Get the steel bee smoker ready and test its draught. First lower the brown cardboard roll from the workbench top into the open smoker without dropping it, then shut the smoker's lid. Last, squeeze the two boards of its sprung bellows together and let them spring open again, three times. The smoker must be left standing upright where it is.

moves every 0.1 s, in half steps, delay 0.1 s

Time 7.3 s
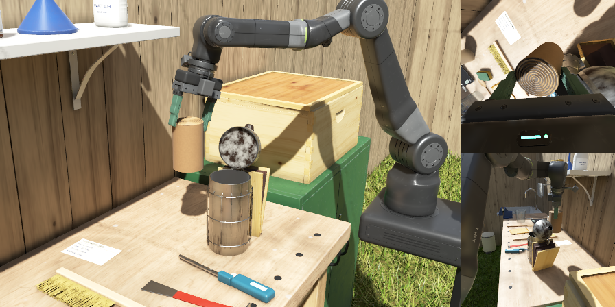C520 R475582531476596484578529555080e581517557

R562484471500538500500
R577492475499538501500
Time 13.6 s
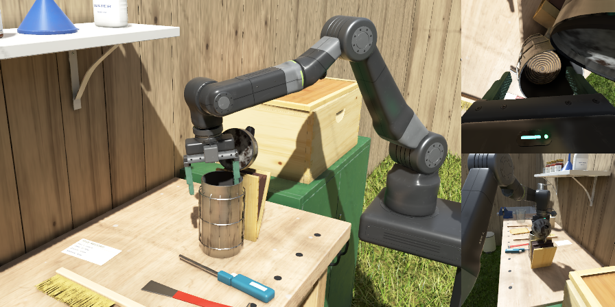C520 R492617517510600501599490512097e571528543

R520408500496496513500
R540408499496494507460
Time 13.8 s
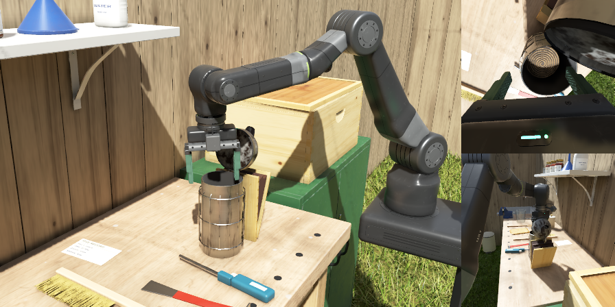C520 R492609517504600500599496512097e575524545

R551408499497492506460
R557406505497490506460
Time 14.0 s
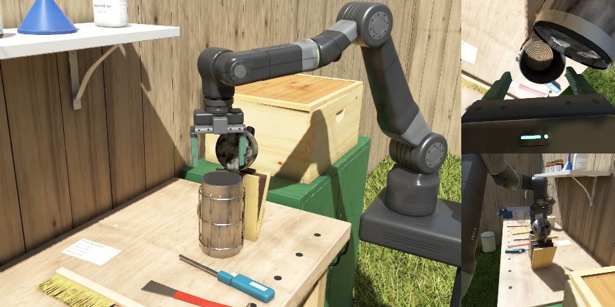C520 R496599517501600499599499515097e581520547

R560414519494486506500
R561424537490482507460
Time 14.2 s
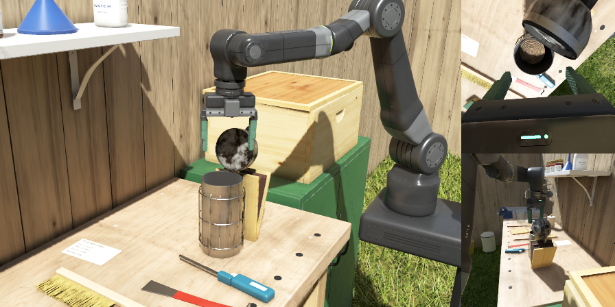C520 R502589517498600498598502518088e588515550

R558446561490478510460
R554470580489472512460
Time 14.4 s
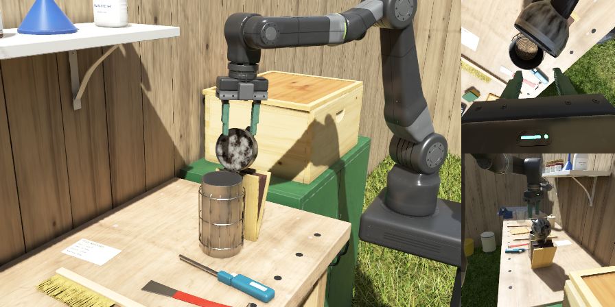C520 R508581520496600494597505524047e597510556

R547490590489470512473
R541500595488470513500
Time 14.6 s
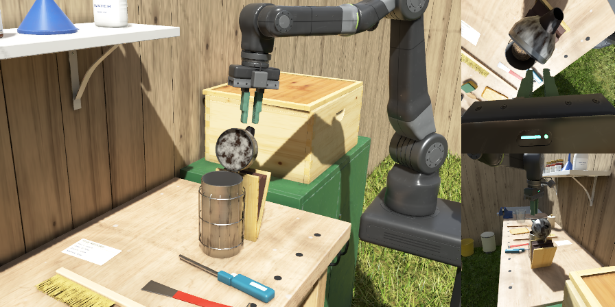C520 R514577528492599490594511534006e606505562

R539504595488472513500
R537510591489472512500
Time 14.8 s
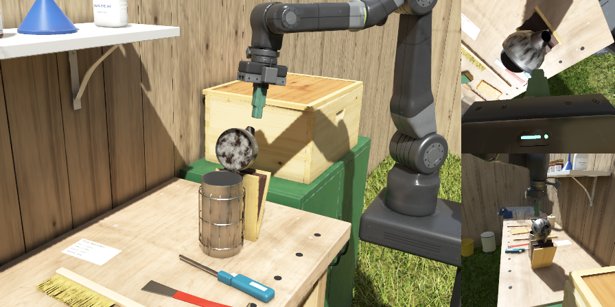C520 R518577538489598484589517543000e613503568

R523526572490474510500
R504544548490478510500
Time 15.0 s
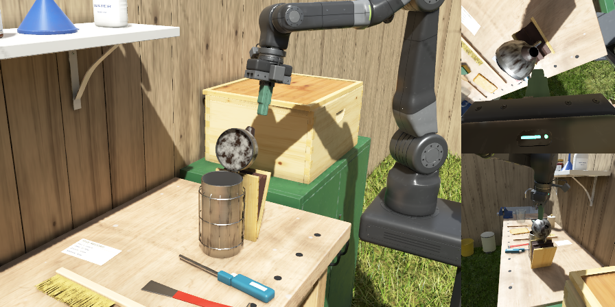C520 R522579550486596477581525553000e621501574

R485558521493482507500
R477562506496486507500
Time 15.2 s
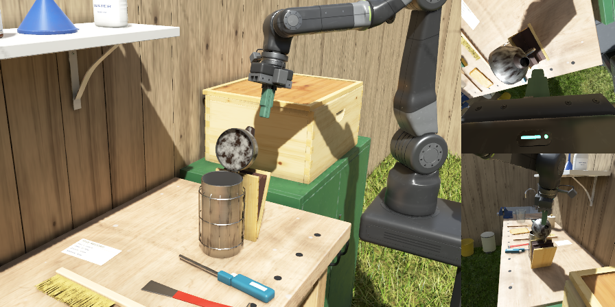C520 R522583554485595473577528557000e620501574

R477554498499490504500
R484538499497494503500
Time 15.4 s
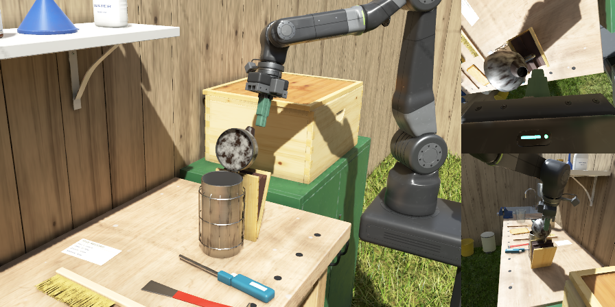C520 R520590554484594471573531561000e616502574

R492518500499498501500
hold
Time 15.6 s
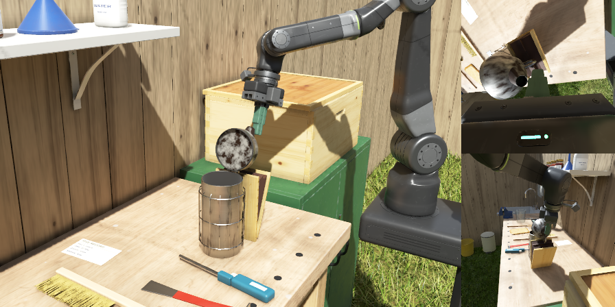C520 R517595554484594469571533562000e612503573

R503498500
hold
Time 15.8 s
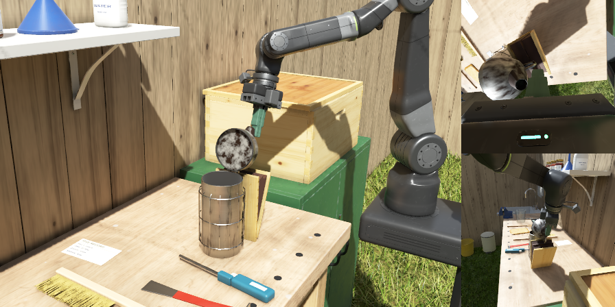C520 R517595554484594469571533562000e612503573

R501498499
R497494492
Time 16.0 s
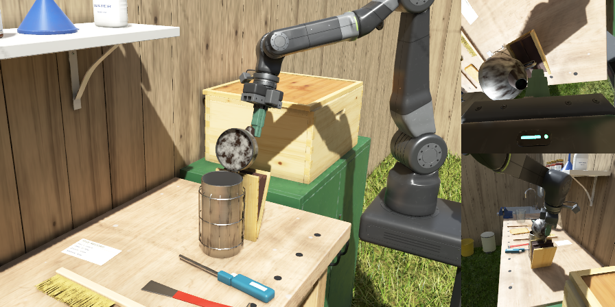C520 R517595554484594469571533562000e613503573

R493490482500502500500
R488478475
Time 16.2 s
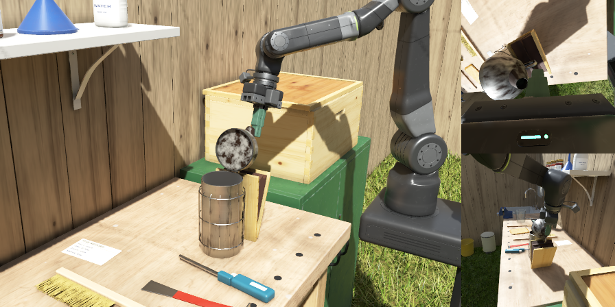C520 R517594553484594469571533562000e612503573

R485466466
R476458452
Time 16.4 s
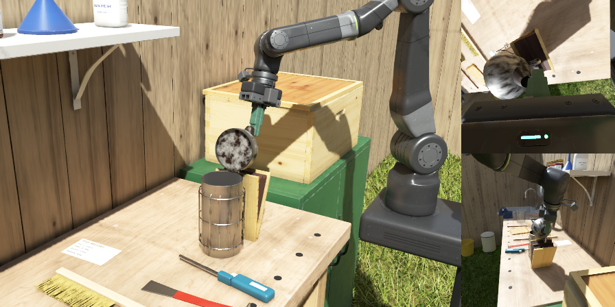C520 R516592551484594470572532562000e612503572

R469456440
R463462431
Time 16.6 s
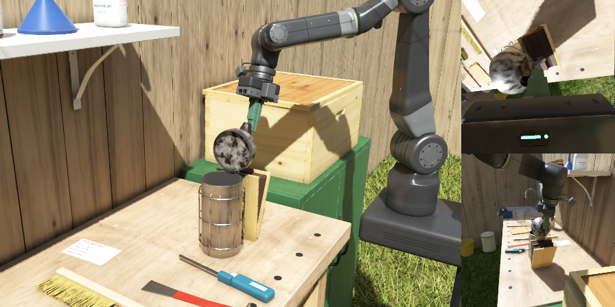C520 R513588546484594470572532562000e611503571

R460474426
R459488422
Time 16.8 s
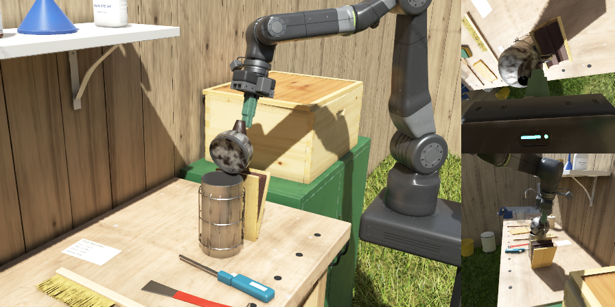C520 R510584539484594470572532562000e608504569

R459502422
R460516426
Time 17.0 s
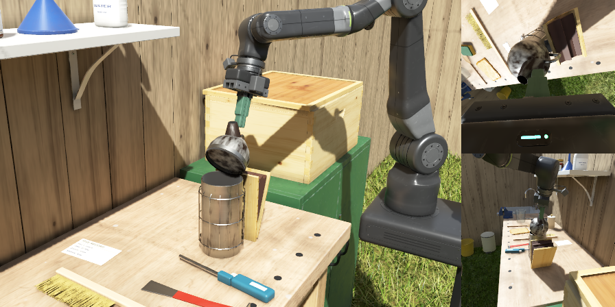C520 R505582530484594470572532562000e604506566

R462524433
R468526444
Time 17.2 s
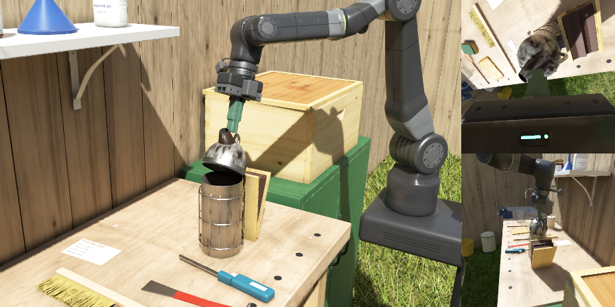C520 R501584522484594470572532562000e598508562

R475524457
R480520469
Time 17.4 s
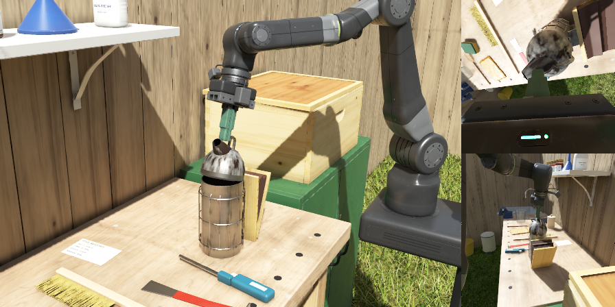C520 R497587515484594470572532562000e594510558

R484518476
R491516483
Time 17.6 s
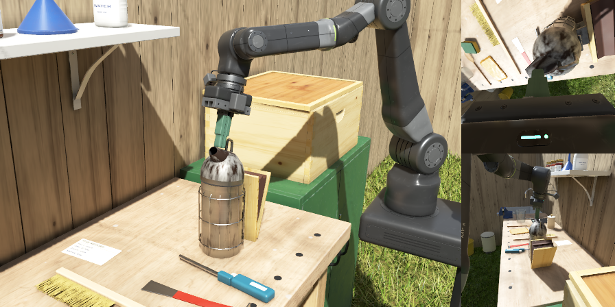C520 R494589512484594470572532562000e591512556

R494514489
R499508496
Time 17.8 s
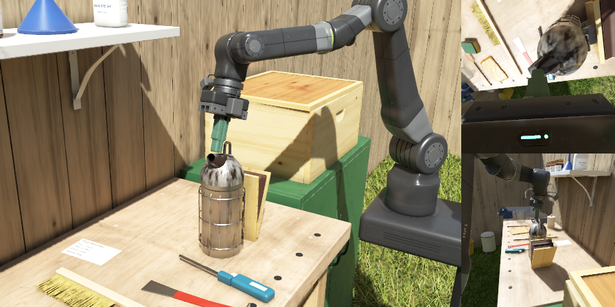C520 R493591510484594470572532562000e589513554

hold
hold
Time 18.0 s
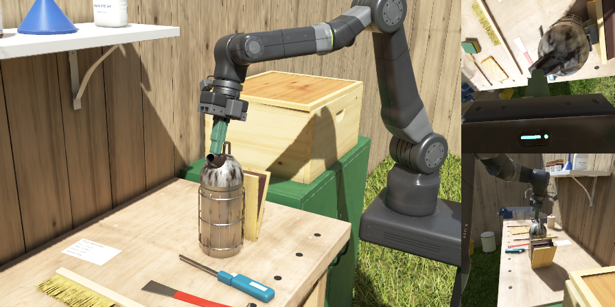C520 R493591509484594470572533562000e589514554

hold
R503496500
R507484501503498500500
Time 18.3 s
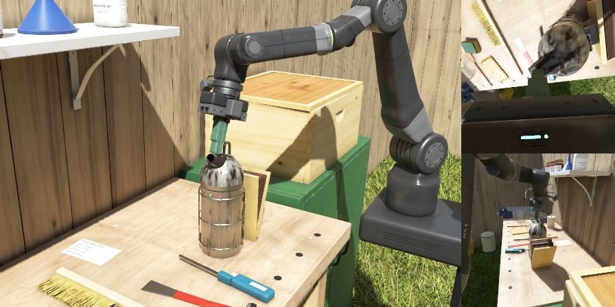C520 R493591509484594470572532562000e589514554

R524480501506494503500
R547484506507492504540
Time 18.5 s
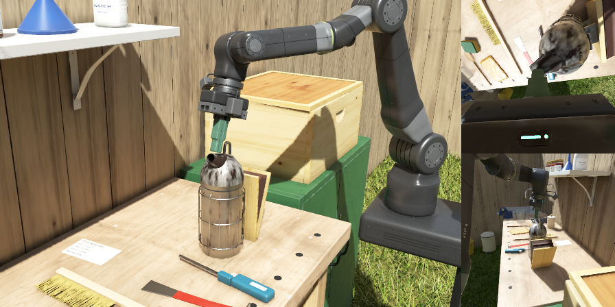C520 R493590509484594471571532563000e589513554

R571494516511488508540
R583506527516482510540
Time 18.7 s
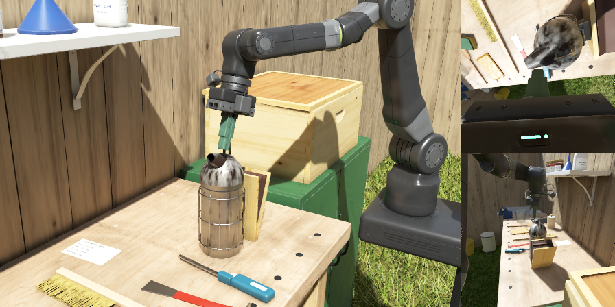C520 R499589510483595473568531566000e593511555

R579526542516482510540
R565542560516484510540
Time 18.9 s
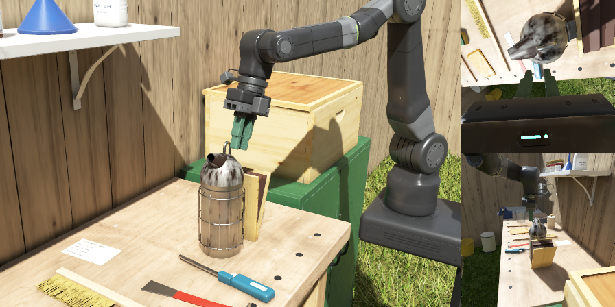C520 R508590513481596478562530573031e601508557

R552552570514484508540
R544554573513484507531
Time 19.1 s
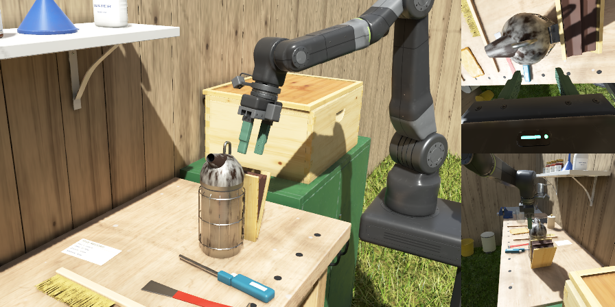C520 R514595520478596482557528578069e607506560

R539552571513486507500
R538548564513488507500
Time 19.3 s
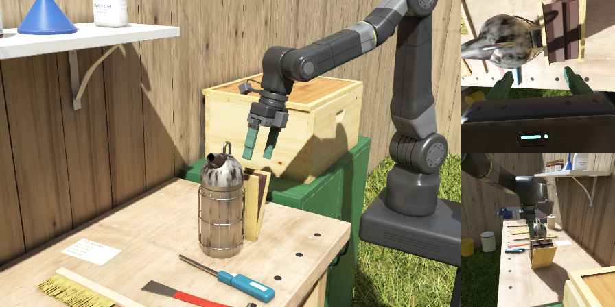C520 R518601527477596485551525582091e610504563

R528534546509492506500
R516522529506496503500
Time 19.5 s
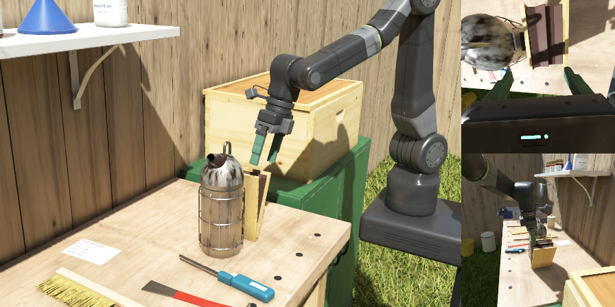C520 R522606533475596488547523585091e613503565

R507508515
R503502506
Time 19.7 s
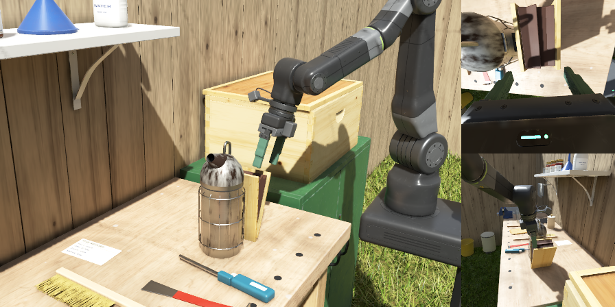C520 R523608536474596489546522586091e613503566

hold
hold
hold
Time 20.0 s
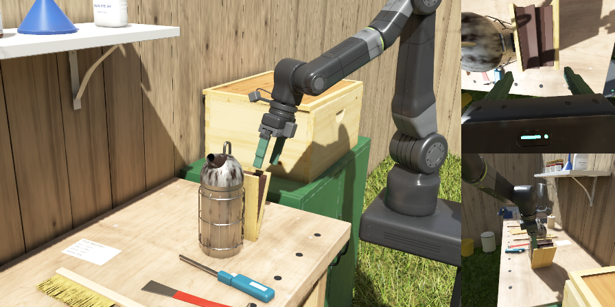C520 R523608536474596489546522586091e614503566

hold
hold
R500500503
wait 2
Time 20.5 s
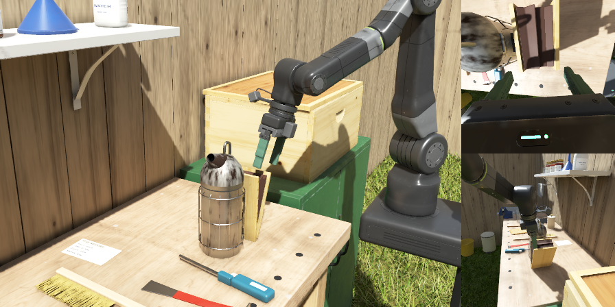C520 R523608536475596489546522586091e613503566

hold
R500512500
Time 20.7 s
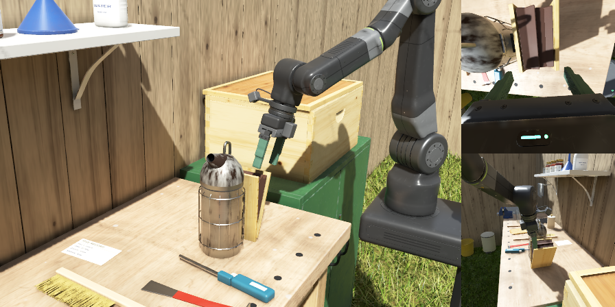C520 R523608536475596489546522586091e613503566

R494526497499498501500
R490540496
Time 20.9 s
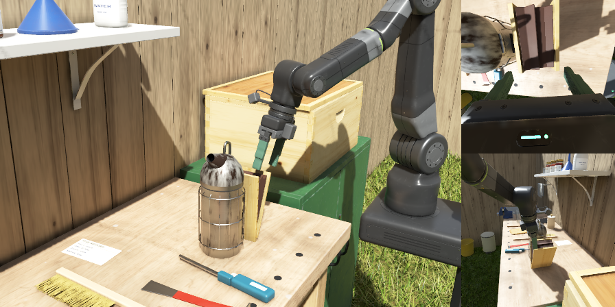C520 R523610536474596489546522586091e613503565

R489546497
R491542497
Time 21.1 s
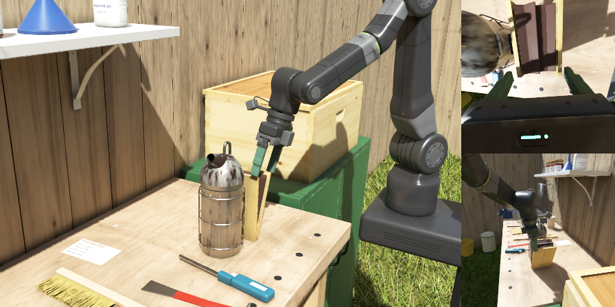C520 R522615535474596488545523586091e610504564

R493532499500500500485
R494514497501500499500
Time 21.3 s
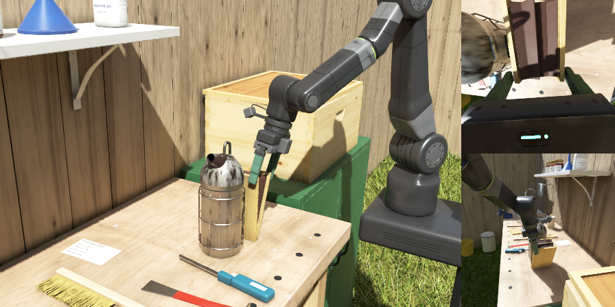C520 R520619535474596489545522586091e606505562

R497502494504500499475
R498494493504500499500
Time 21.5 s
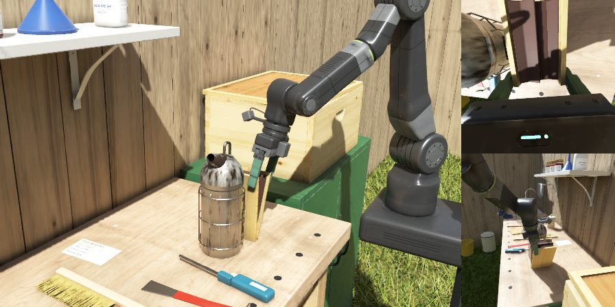C520 R520620534475596489546521586075e604506561

R498496493506500497490
R497496494506500497490
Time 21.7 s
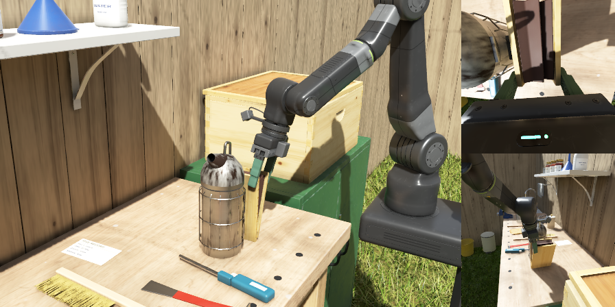C520 R519620533476597491546519587062e604506560

R497496494506500497490
R499496496504500499490
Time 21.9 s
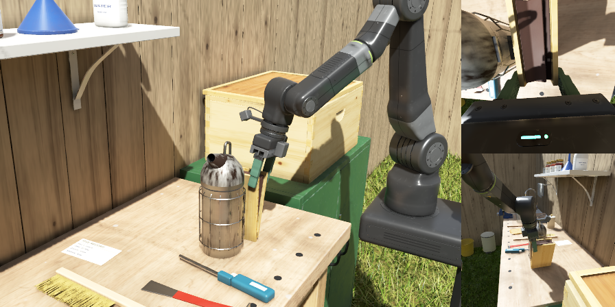C520 R519620533477597494546517587061e603507559

R501496496501500499490
R504496501
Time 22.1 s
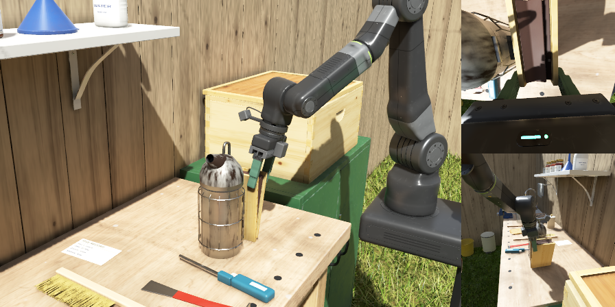C520 R519620532477597495547515587061e602507558

R506496506
R507496507
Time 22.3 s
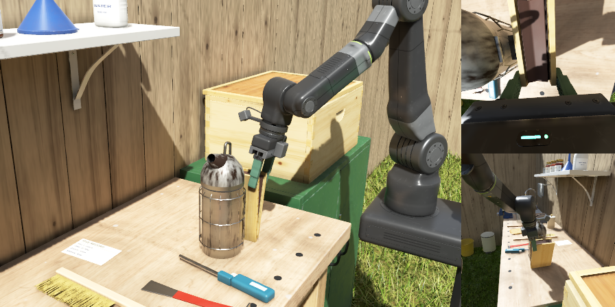C520 R519619532478597495546515587055e602507558

R507498507499500501510
R506498508497500503500
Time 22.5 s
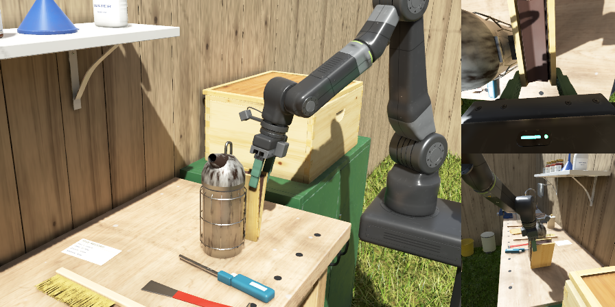C520 R519619533478597494546516587067e603507559

R507500510497500503508
R507500510494500503500
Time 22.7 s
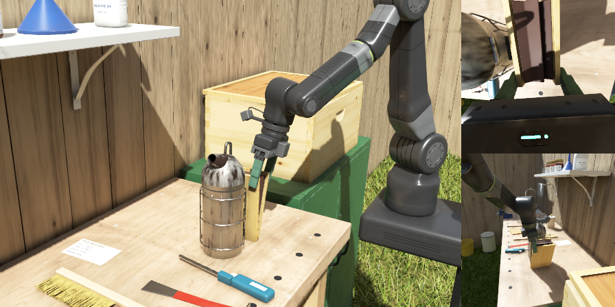C520 R520620534477597493546517587077e603507559

R507502510494500503508
R506502511494500503500
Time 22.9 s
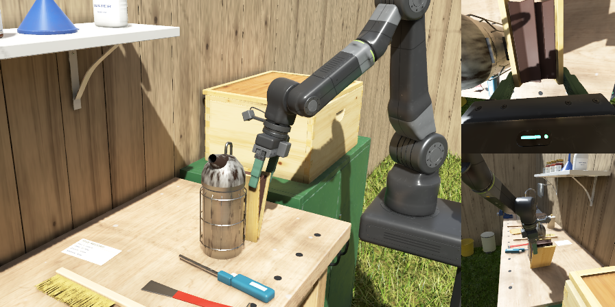C520 R521620534476597491546519587086e604506560

R504502510494500503504
hold
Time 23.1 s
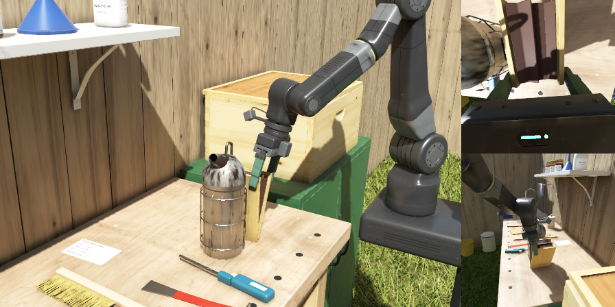C520 R521620535475596489546522586090e605506561

R503500503500500500486
R501498499503500497500
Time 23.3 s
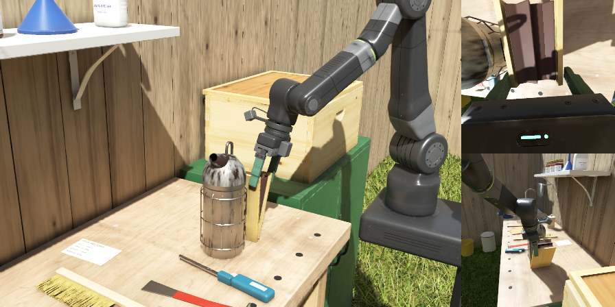C520 R521620536474596488545523586090e605506562

R500496497504500499476
R497496494504500499500
